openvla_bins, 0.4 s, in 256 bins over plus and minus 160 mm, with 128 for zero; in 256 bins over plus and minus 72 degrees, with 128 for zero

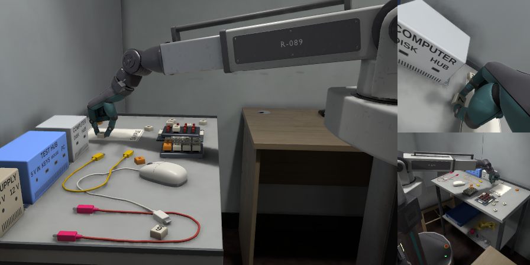R -278 -3 1060, -2 96 29, -97 -9 23, 0, tips 15 33 121, 16 64 122, 7 32 77, -8 29 69, -16 30 60. Base. Camera 350, 2 -96 -29

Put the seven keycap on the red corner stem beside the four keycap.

198 105 143 126 190 148 0 128 128 128 128 128 128 128 128 125 128 127 126 127 129 127 128 128 128
